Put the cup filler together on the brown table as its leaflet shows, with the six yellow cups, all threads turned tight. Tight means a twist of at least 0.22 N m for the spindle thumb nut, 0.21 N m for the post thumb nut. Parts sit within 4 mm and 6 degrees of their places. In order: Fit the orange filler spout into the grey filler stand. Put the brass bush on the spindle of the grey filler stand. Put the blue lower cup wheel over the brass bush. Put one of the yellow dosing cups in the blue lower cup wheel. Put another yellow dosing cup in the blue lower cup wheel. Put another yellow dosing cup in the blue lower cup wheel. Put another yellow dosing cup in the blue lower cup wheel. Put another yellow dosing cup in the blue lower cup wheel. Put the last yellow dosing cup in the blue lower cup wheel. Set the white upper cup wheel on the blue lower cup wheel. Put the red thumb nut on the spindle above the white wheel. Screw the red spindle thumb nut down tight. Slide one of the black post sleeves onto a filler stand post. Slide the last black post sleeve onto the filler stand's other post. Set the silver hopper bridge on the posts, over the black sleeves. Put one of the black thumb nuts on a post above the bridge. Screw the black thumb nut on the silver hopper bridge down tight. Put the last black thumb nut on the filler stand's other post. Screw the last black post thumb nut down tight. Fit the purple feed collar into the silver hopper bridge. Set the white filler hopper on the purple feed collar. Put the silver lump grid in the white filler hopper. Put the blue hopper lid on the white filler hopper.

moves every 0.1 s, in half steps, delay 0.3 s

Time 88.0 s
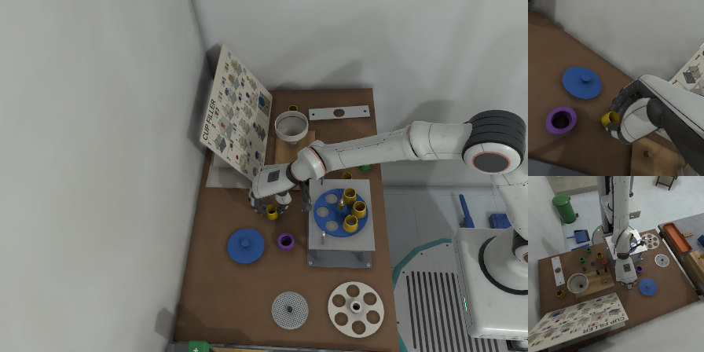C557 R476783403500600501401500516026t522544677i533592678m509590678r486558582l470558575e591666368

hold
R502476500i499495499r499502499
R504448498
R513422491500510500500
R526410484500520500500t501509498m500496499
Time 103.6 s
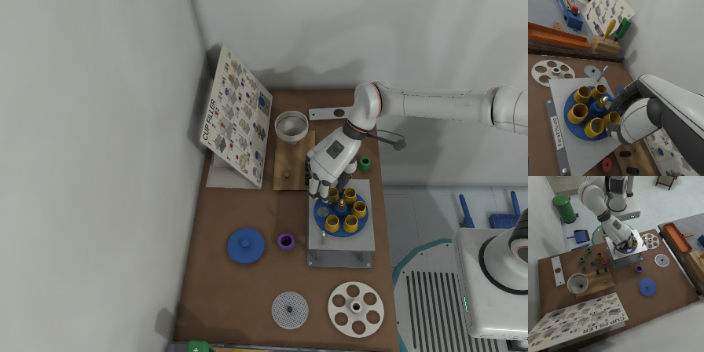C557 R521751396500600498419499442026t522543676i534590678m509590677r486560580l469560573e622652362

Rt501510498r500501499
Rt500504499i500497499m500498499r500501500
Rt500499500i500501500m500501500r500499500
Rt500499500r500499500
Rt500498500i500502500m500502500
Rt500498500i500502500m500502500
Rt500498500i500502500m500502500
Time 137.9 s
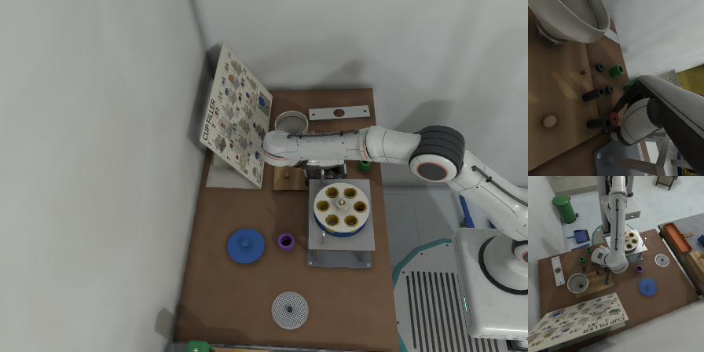C557 R521787426521594473578500562016t522541676i522594678m509562604r486557592l470556583e572687378

Rt501507499m500500496r500501496l500501497
Ri501494499m500500496r500501496l500501497
Rt501508499m500500496r500501496l500501497
R502488500i501492498m500500496r500501496l500501497
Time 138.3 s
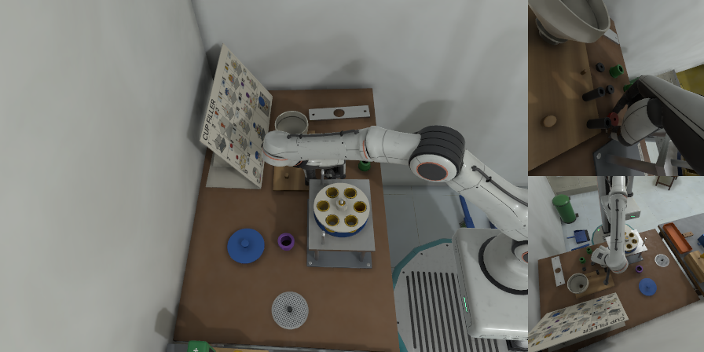C557 R521787426521594473578500562016t521540676i522593678m509562597r486557586l470557578e572687378

R502472500t501508498m500501497
R510464501500504500500t501508498m500501497r499502498l500501498
R528470503500512500500t501509498i501492498m500502498
R545486509500520498500t501510498i501491498r499502499
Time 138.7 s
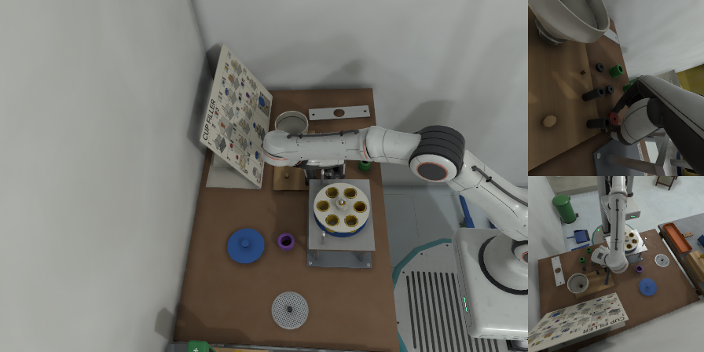C557 R521787426521594473578500562015t522541677i522593678m510562592r486558582l469558574e572687378

R555504509502528498500t500511498i501490498
R554516507502528498500t501512497i502488497
R546514507500520498500t501513497i502487497
R530508505500512498500t501514496i502485496
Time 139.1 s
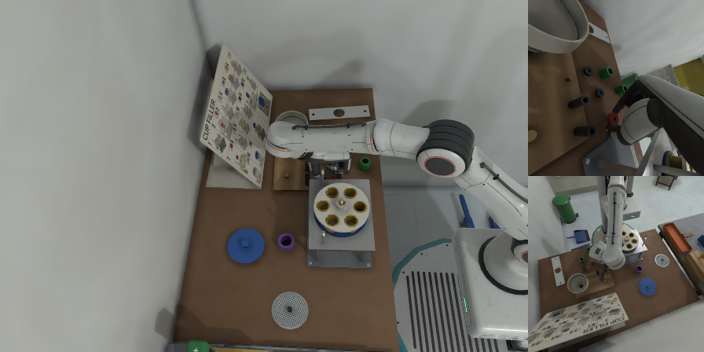C557 R527781427519594472583500555016t522541677i522593678m510564589r485560580l469559572e576683379

R514502501500506498500
hold
hold
hold
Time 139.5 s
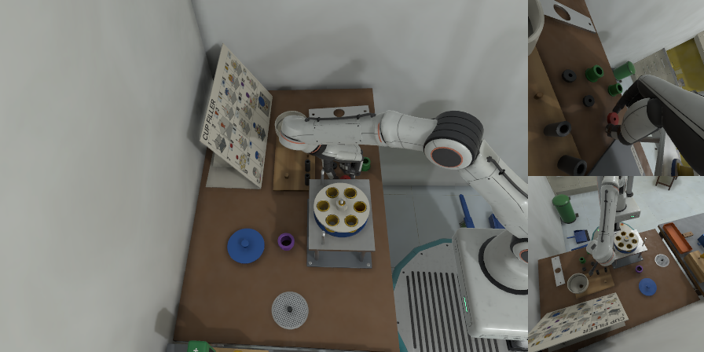C557 R536784428514594470591499541015t521542677i522593678m510564589r485561580l469559572e580680382

R500502500
R500506502498500498500
R500508504496500496500
R500510502
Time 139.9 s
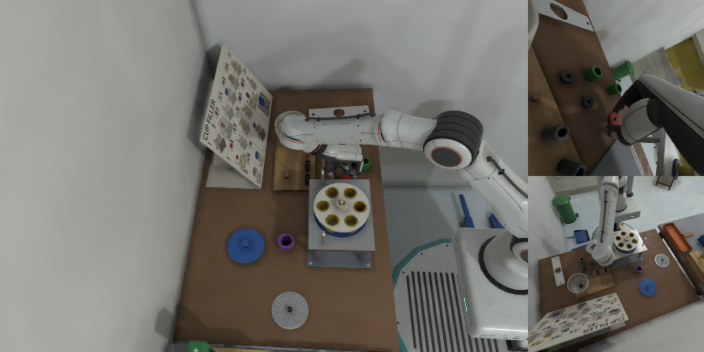C557 R536784428515594470592498540015t521542676i521593678m510564589r485561580l469559572e580681382

R502508500
R502506500
R502506500
hold
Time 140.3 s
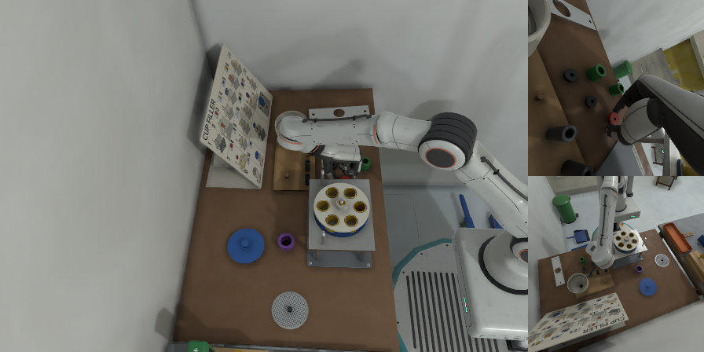C557 R536786429517593469592497540015t521542676i521593678m510564589r485561580l469559572e578683383

R502498498
hold
hold
hold
hold
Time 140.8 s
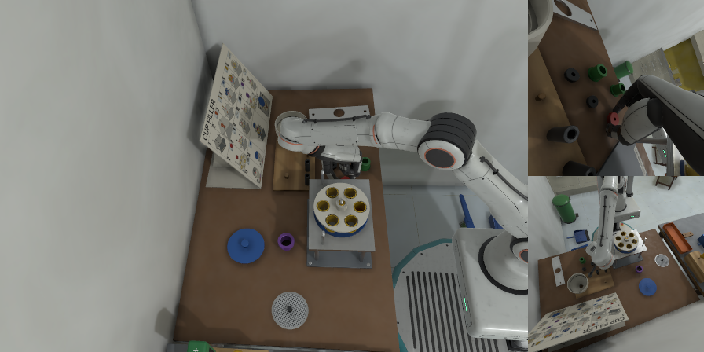C557 R536787429517593469592497540015t521542676i521593678m510564589r485561580l469559572e578684384

hold
Rt502513497i502487497
Rt501506499i501494499
Rt500499500i500501500
hold
Rt500498500i500501500
Rt500498500i500502500
Rt500496500i500504500
Rt501491500i500507500m500498507r500500504l501498505
Ri500504500m500499508r500498506l500498504
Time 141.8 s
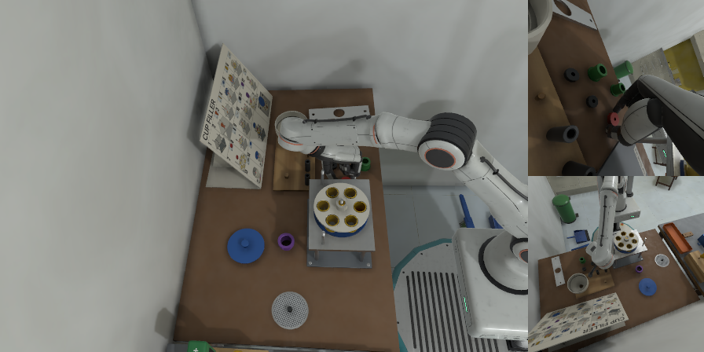C557 R536787429517594469591497540018t521540676i521595678m510564589r485561580l469559572e578684384

Rt501494500i500502500m499500508r500497510l501497508
Rm499500509l501499505
R502490498t500498500r500499507l501500504
R500476498m500499505r500500503l501500502
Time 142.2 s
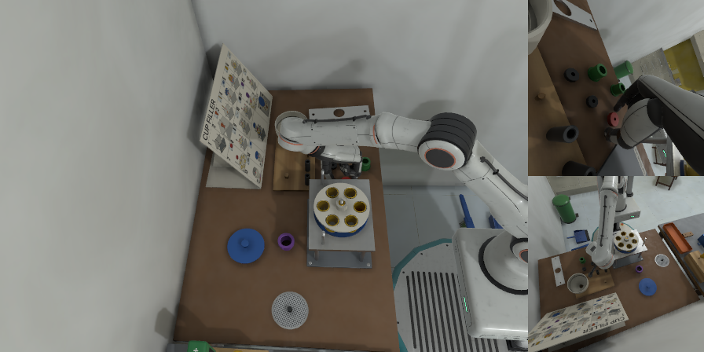C557 R536787429517594469591497540029t521532676i521601678m509562596r486559585l469557576e578684384

R500468500t500501500m500500503r500500503l500500502
R502472500l500500502
R502480500l500500502
hold
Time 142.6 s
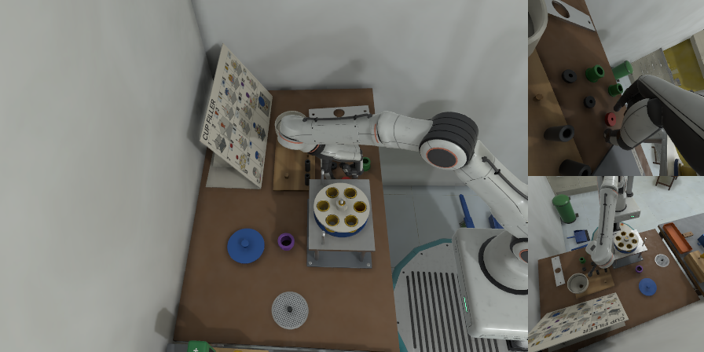C557 R536785429517593469592497540031t521530676i521602678m509562604r486557592l470556582e578683383

hold
R502500498
hold
R502484498
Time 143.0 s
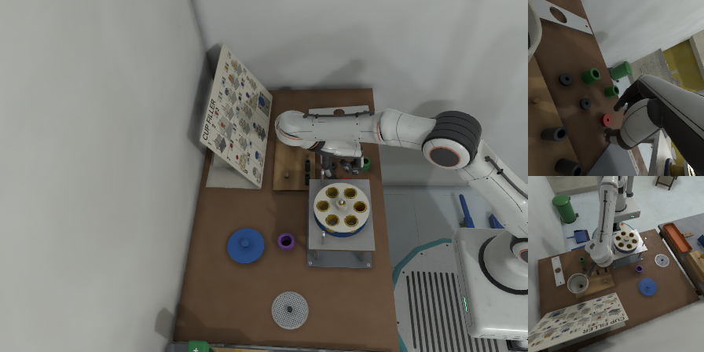C557 R536781429517594469591497540029t521531676i521602678m509562605r486557594l469556584e579681383

R500462500
R500452500
R502456498
R502470498
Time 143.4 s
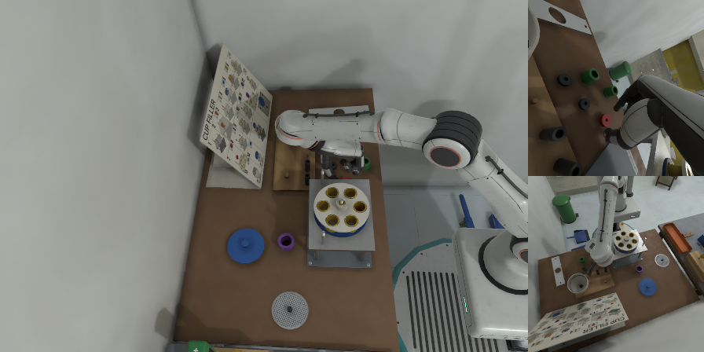C557 R536780429517593469592497540029t521531676i521602678m509562605r486557594l469556584e579681383

hold
hold
hold
hold
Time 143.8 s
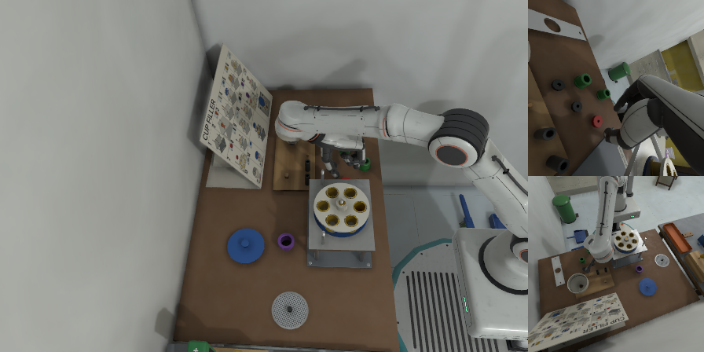C557 R536771429516594469592497540029t521531676i521602678m509562605r486557594l469556584e581678381

Ri500501500
Rt500493502i501509502m500500510
Rt499478503i502520503m498509536
Rt500468502i507532501m497544563
Rt501468498i508534497m495577557
Rt501475496i509523496m499569530
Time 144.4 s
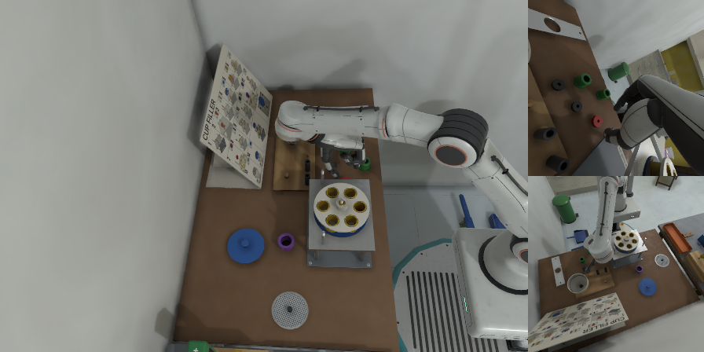C557 R536771429517594469592497540033t521529677i522605679m509561608r486557594l469556584e581679382

Ri506511497m505542506
Ri503503499m505517500
hold
hold
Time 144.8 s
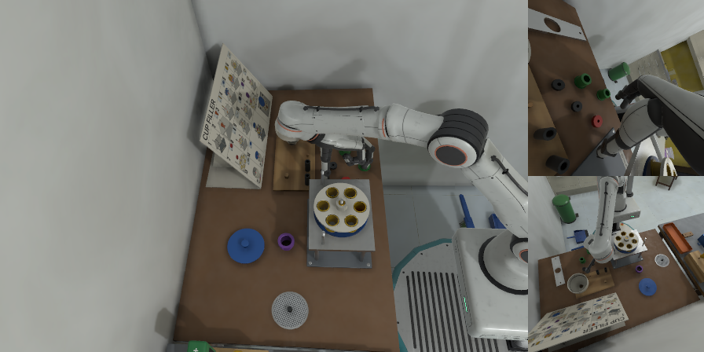C557 R536771429517594469592497540126t522491677i531645678m504632678r486557594l469556584e581679382

hold
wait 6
R502494502500492500500t500510502i500497500m500495500
R502490504502482502500t500516502i500491500m500490500
R501488508502474504500t499516501i500491500m500489500
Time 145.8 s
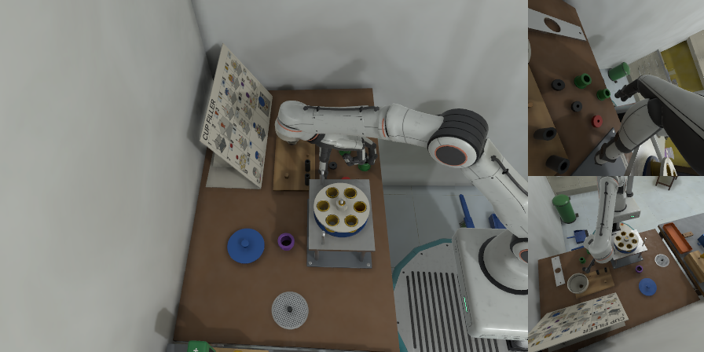C557 R536771429517594469592497540136t522484675i534646678m509649678r486557594l469556584e581679382

R503490510504468504500t499511500m500489500
R503492512504466504500t500510500i500493499m500489500
R503492512503464506500t500512500i500491500m500488500
R505492515503464506500t500511500i500491500m500488500
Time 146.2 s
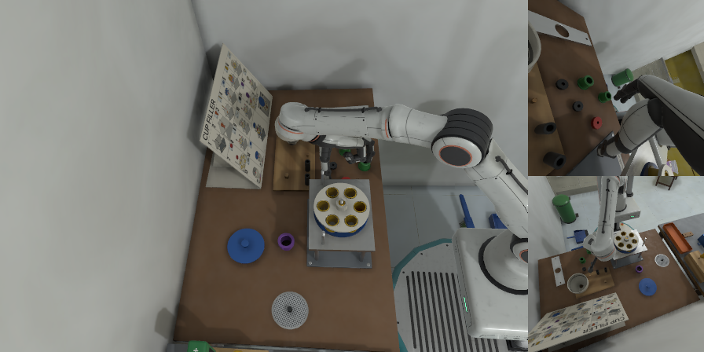C557 R536770430519594471586498551117t522500677i533636679m509640678r486557594l469556584e583676380

R505492513503464506500t500509500i500490500m500488500
R503494512503464506500t500508500i500490500m500488500
R505494513505464507500t500508500i500490500m500488500
R505494513505464507500t500508500i500489500m500488500
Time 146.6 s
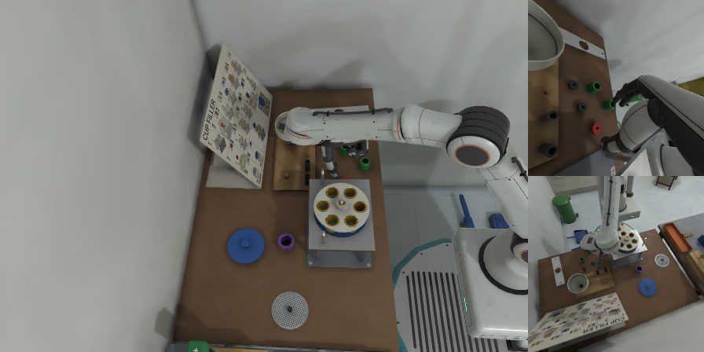C557 R537769433522595477572500570094t521512677i533627679m509627678r486557594l469556584e588670375

R505494511503464506500t500508500i500488500m500489500
R505496511503464506500t500507500i500494500m500494500
R507496511505464507500t500503500i500494500m500497500
R507496511505464507500t500499500i500498500
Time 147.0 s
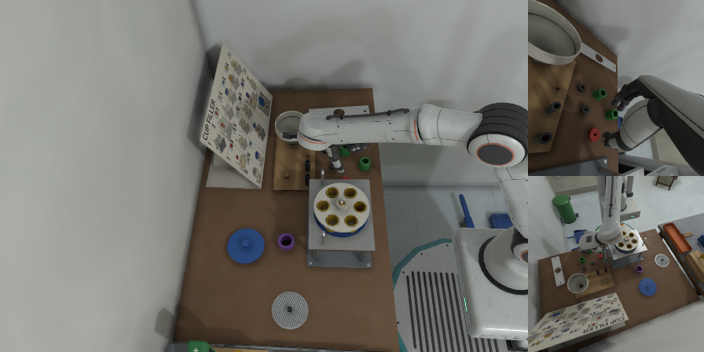C557 R537768437524596486547501588066t521524677i533613679m509609678r486557594l469556584e595664371

R507496511503464506500t500503499i500495499m500497499r500500499l501500499
R509496507503464506500t500502500i500499500m500500499l501499500
R510498503503464508500m500501500
R509500495501464508500l500500501
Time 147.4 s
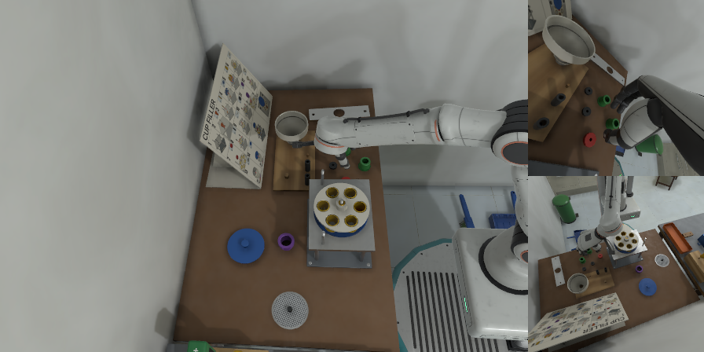C557 R538768440523597494524500597053t521529677i533604679m509602678r486557594l469556584e603658367

R507500489499464506500
R505500486497466506500
R504500484497464506500
R504502484497464506500
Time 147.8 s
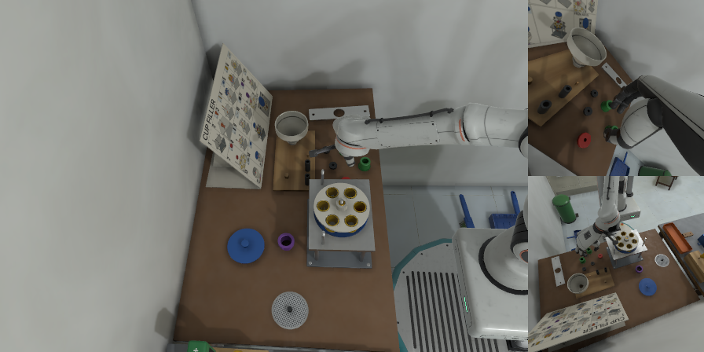C557 R539768442519598501496499600050t521531677i533603679m509602678r486557593l470555584e613654363

R503502486495464506500
R503502486495466506500
R503502486495466506500
R503504486495464506500
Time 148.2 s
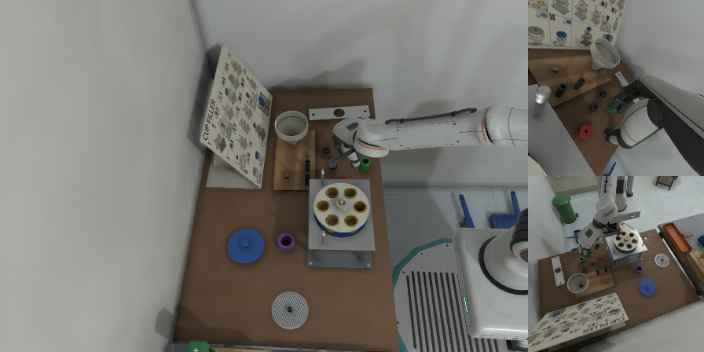C557 R539769439515599505468501595050t521531677i533603679m509603678r486557593l469556585e621651360

R503504488495464506500
R503504488495468506500
R503504490495474506500
R503504490496476504500
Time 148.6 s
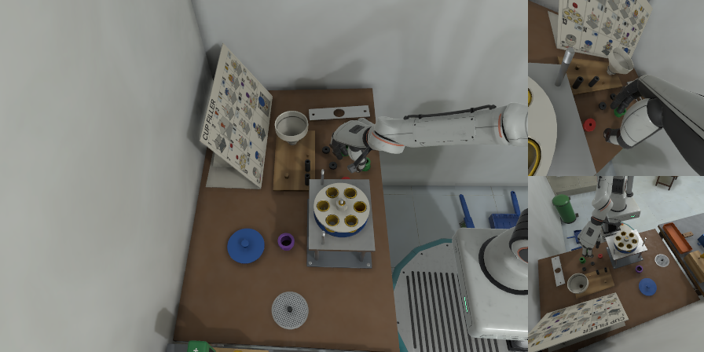C557 R540770435511599505441502580050t521531677i533603679m509603678r486557593l469556585e627650357

R501504492496476504500
R501504492496478504500
R503504492496478504500
R501506492496478504500
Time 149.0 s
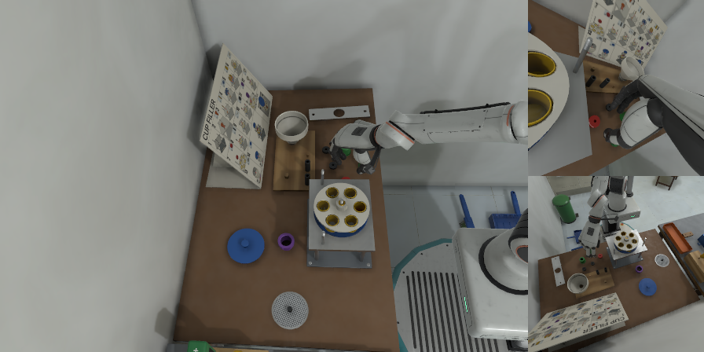C557 R540771433507600504426502567050t521531677i533603679m509603678r486557593l469556585e630650357

R501508492496478504500
R501508492496476504500
R501510492496472504500
R501514492496470504500
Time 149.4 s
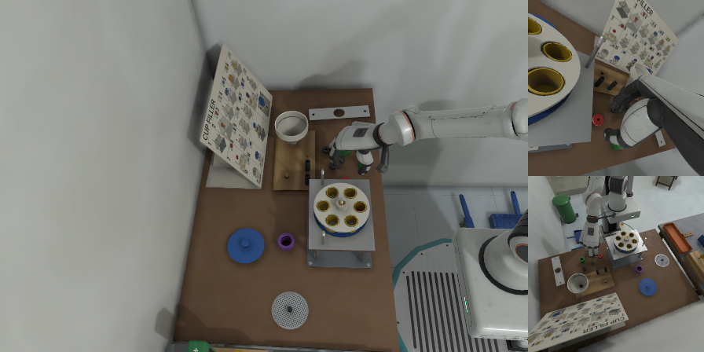C557 R540773431504600503414502551050t521531677i533603679m509603678r486557593l469556585e630650358

R501516494496476504500
R500514496498484504500
R500508498498492502500
hold
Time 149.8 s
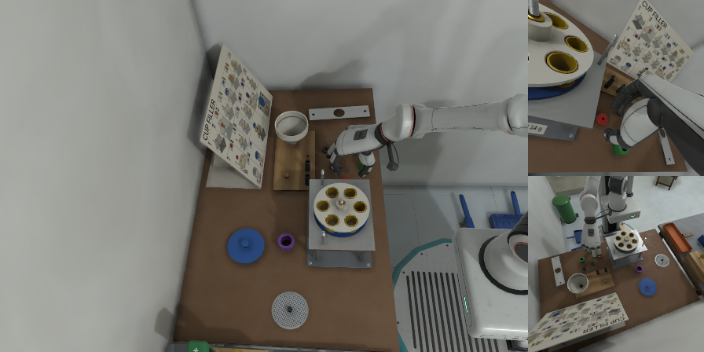C557 R540775429502600501405501532050t521531677i533603679m509603678r486557593l469556585e628650361

hold
R502502498
R496512496
R492522495500502500500
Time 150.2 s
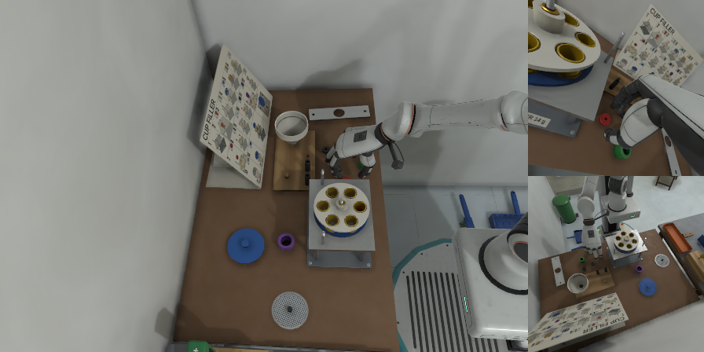C557 R539777428500600500403500524050t521531677i533603679m509603678r486557593l469556585e626651363

R492534495
R496540498t500504500i500495500m500497500
R500536498t500504499i500497499m500499499
R502524500t500508499i500496499m500497499r500500498l501500498
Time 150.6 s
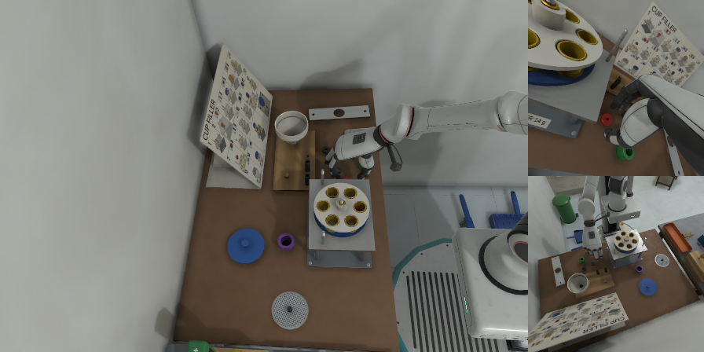C557 R538780428501600500403501525050t521531677i533603679m509603678r486557593l469556585e625651365

R502512498t500500499i500499500m500501500r500500501l501500500
Rt500503500i500497500m500498500r500500499l501500500
Rt500506499i500496500m500496500r500501496l500501497
Ri500496499m500496499r500500496l501500496
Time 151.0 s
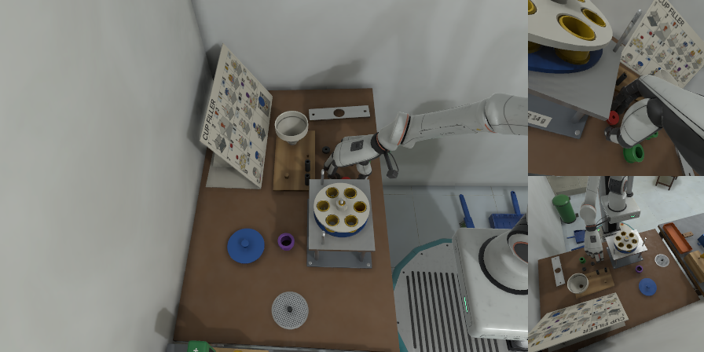C557 R538787427501600499403501525044t522534676i533599678m509601677r486557593l469556585e621653368

Rt501509498i500495499m500495499r500500496l501501496
R500498500t501507499i500495499m500496499r500500496l501501497
Rt500504500r500501496l501501497
Rt500504499i499495499m500498500r500501496l500501497
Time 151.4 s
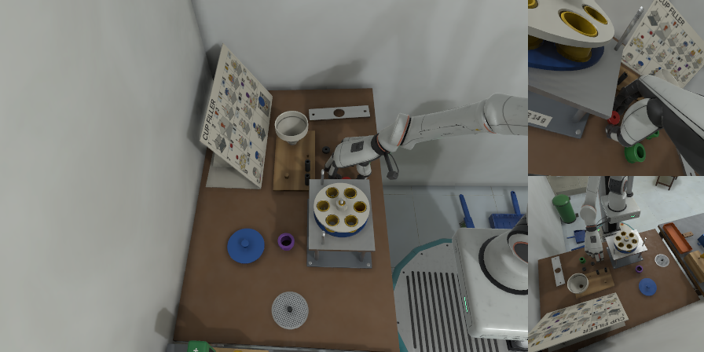C557 R538788427500600500403500525035t522540676i533595678m509597677r486558590l470556582e621653369

Rt500505499i499495499m500498500r500501496l500501497
Rm500498500r500501496l500501497
Rt501506499r500501496l500501497
Rt501505499l500501497
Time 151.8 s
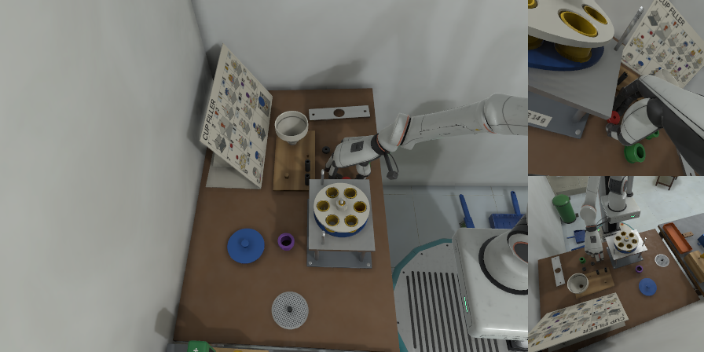C557 R538788427500600500403500525029t521543676i534593677m509594676r486558585l470557577e621653369

R500496500r499502498
R500476500
R500452498r499502499
R500428498500494500500
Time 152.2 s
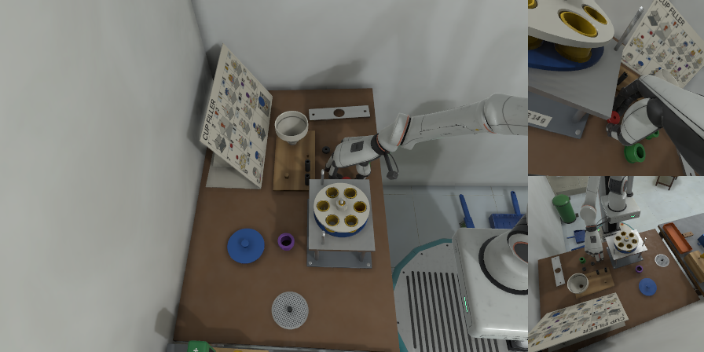C557 R538788427500600500403500525028t521543676i533593677m509593677r486559580l469559573e621653369

R500416496500486500500
R499404494500482500500t501507498i500495499m500498499
R499400490500478500500t501508498i499494499m500497499
R497398486498476498500t501509498
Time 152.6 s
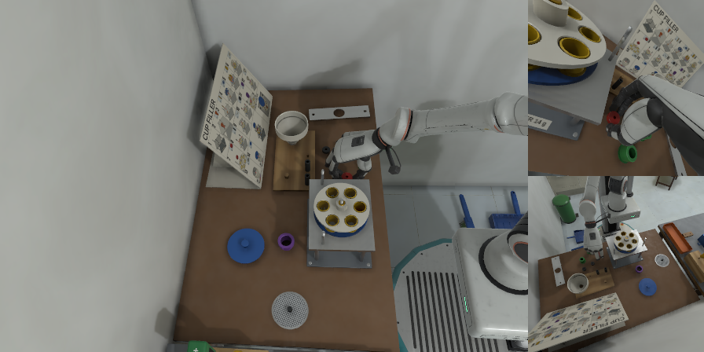C557 R538781427500600500403500525028t521543676i533593677m509593677r486561579l469559572e625651364

R494402479498474498500
R491404467498474500500
R488412455498474500500i499493498m500497499
R484424438498472498500
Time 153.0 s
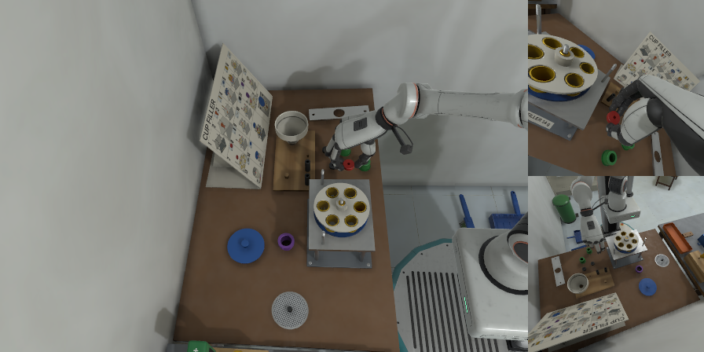C557 R537761426499600501401499510028t521544675i534592678m509593677r485561579l469559572e632650357

R480442422498472498500
R477462407496474500500
R475480403496476500500
R477492405498478500500
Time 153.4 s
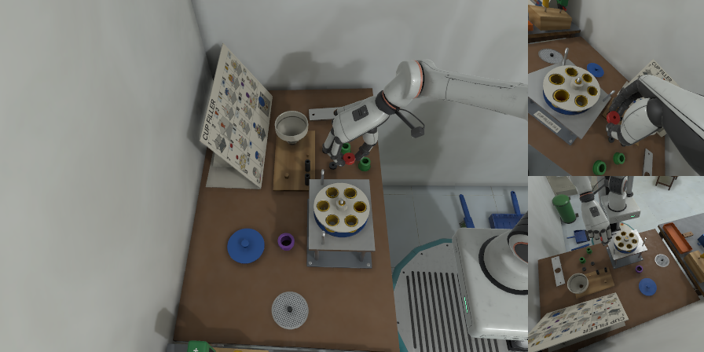C557 R535739416500600501401500489027t521544676i533592678m509593676r485561579l469559572e636649352

R479500411498480500500
R483502430498488500500
R489502451496494500500
R495500473
